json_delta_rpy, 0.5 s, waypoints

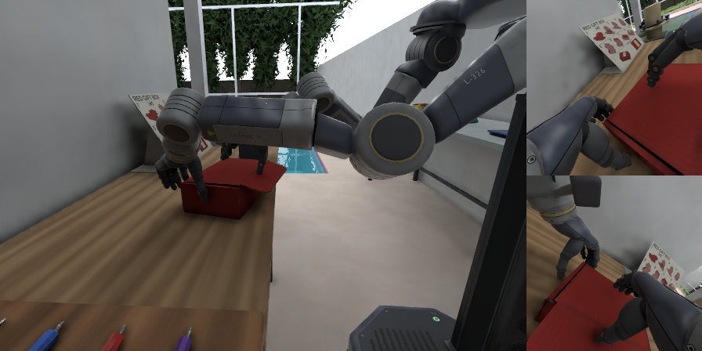R 582 -5 885, 29 -7 -95, 93 -22 30, 85, tips 16 -1 125, 22 98 125, 4 98 125, -13 99 122, -27 97 106. L 686 77 842, -8 -28 -96, -73 67 -13, 77, tips 15 0 125, 21 -92 125, 4 -93 125, -12 -94 122, -27 -92 108. Base. Camera 462 631 1064, 10 -94 -32, -99 -10 -1

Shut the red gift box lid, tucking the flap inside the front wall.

{"right": {"position": {"x": -8.4, "y": 0.7, "z": 0.4}, "rotation": {"roll": -0.2, "pitch": -0.2, "yaw": 0.6}, "grip": 0.92, "thumb": {"thumb_x": -0.7, "thumb_y": -3.1, "thumb_z": -0.9}, "middle": {"middle_x": 0.3, "middle_y": 0.4, "middle_z": 0.0}, "ring": {"ring_x": 0.0, "ring_y": -0.4, "ring_z": -0.1}, "little": {"little_x": -0.2, "little_y": 0.9, "little_z": -0.2}}, "left": {"position": {"x": -0.1, "y": 0.2, "z": 0.1}, "rotation": {"roll": 0.0, "pitch": 0.0, "yaw": -0.1}, "thumb": {"thumb_x": 0.3, "thumb_y": 0.6, "thumb_z": -0.1}, "index": {"index_x": 0.4, "index_y": 1.1, "index_z": 0.1}, "middle": {"middle_x": 0.0, "middle_y": -0.1, "middle_z": 0.0}, "ring": {"ring_x": 0.0, "ring_y": -0.2, "ring_z": 0.0}, "little": {"little_x": -1.1, "little_y": -1.8, "little_z": -0.7}}, "base": {"forward": 0.0, "left": 0.1, "turn_left": 0.0}}
